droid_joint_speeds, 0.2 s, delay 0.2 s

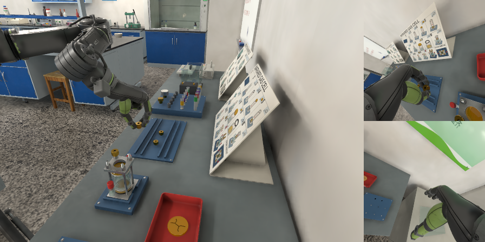R joints 117 37 -77 94 82 -98 56, 503 -148 423, 0 0 -100, 100 0 0, 96, tips 15 -12 123, 21 106 124, 4 106 125, -13 107 122, -28 104 102. L joints 102 60 -104 118 57 -106 110, 451 358 176, -3 12 -99, -52 -85 -9, 10, tips 15 -34 124, 23 -59 125, 6 -60 125, -10 -43 56, -22 -42 51. Torso joints 448. Base. Camera 787 -55 467, -38 79 -48, 90 44 1

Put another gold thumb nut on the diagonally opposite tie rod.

[0.03, -0.02, 0.01, -0.03, 0.01, -0.02, -0.01, 0.00, 0.000, 0.000, 0.000, 0.000, 0.000, 0.000, 0.000, 0.000, 0.000, 0.000, 0.000, 0.000, 0.000, 0.000, 0.000, 0.19, -1.07, -0.57, -1.34, 1.43, 0.01, 1.31, 1.00, 0.000, 0.000, 0.000, 0.000, 0.000, 0.000, 0.000, 0.000, 0.000, 0.000, 0.000, 0.000, 0.000, 0.000, 0.000, -0.012, 0.000, 0.000, 0.00]
